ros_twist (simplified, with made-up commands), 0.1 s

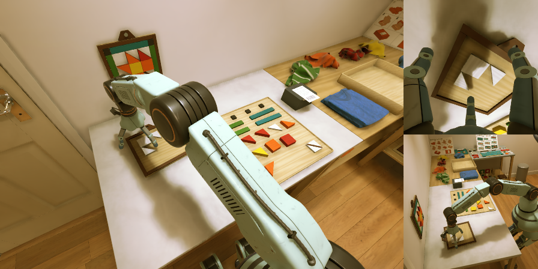R 606 206 53, 0 1 -100, 16 -99 -1, 142, tips 0 -82 147, 71 41 147, -71 41 147. Base. Camera 45 177 664, 58 -27 -77, -43 -90 0

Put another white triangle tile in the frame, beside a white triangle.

twist: {linear: {x: -0.034, y: -0.095, z: 0.080}, angular: {x: 0.00, y: 0.00, z: 0.09}}
gripper: {position: 0.134}
thumb: {thumb_x: 0.000, thumb_y: 0.131, thumb_z: 0.001}
index: {index_x: -0.106, index_y: -0.062, index_z: 0.004}
middle: {middle_x: 0.103, middle_y: -0.063, middle_z: 0.002}
cmd_vel: {linear: {x: 0.000, y: 0.000}, angular: {z: 0.00}}
